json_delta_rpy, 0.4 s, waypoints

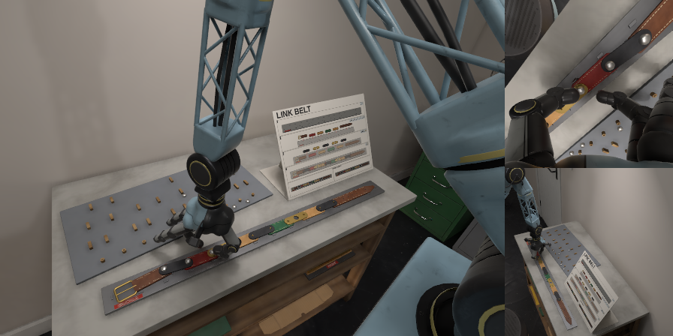R 556 52 29, 7 5 -100, 86 51 9, 27, tips 0 -28 159, 30 125 157, 0 22 160, -30 124 157. Camera 161 298 633, 57 -57 -59, -67 -74 6

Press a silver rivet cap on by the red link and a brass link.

{"arm": {"position": {"x": -3.9, "y": -4.3, "z": -0.5}, "rotation": {"roll": 0.0, "pitch": 0.2, "yaw": -0.1}, "grip": 0.19, "thumb": {"thumb_x": 0.0, "thumb_y": -1.0, "thumb_z": 0.8}, "index": {"index_x": 0.0, "index_y": 0.2, "index_z": -0.1}, "middle": {"middle_x": 0.0, "middle_y": -0.4, "middle_z": -0.1}, "ring": {"ring_x": 0.0, "ring_y": -0.3, "ring_z": 0.4}}}
